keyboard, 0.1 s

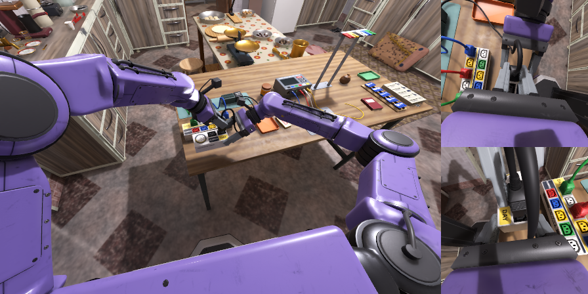R 14 499 412, -80 55 -23, -27 0 96, 65. L 5 434 423, 59 79 17, 28 0 -96, 22. Camera 612, 0 82 58, 100 0 0

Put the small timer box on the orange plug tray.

R> d6 r5 x10 L> d6 r3 x22
